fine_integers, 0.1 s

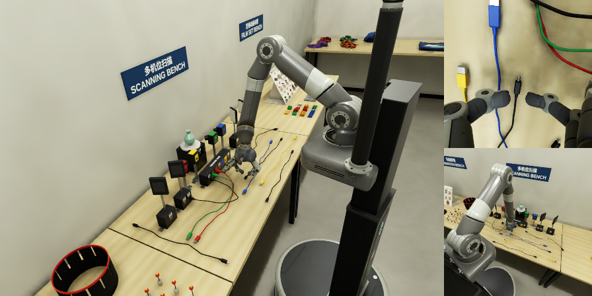R 500 84 29, 3 1 -100, 96 27 3, 22, tips 0 -24 157, 30 118 163, 0 22 160, -30 125 157. Base. Camera -273 1027 956, 60 -60 -52, -74 -67 -8
50005,8431,2905,18807,24921,360,2235,0,-2388,15733,3034,11806,16282,0,2177,15953,-3034,12452,15698,0,0,0

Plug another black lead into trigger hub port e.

50460,7752,5387,18932,25327,960,0,0,-1121,15125,3034,11683,16318,0,231,14885,-3034,11733,16320,-2,0,4
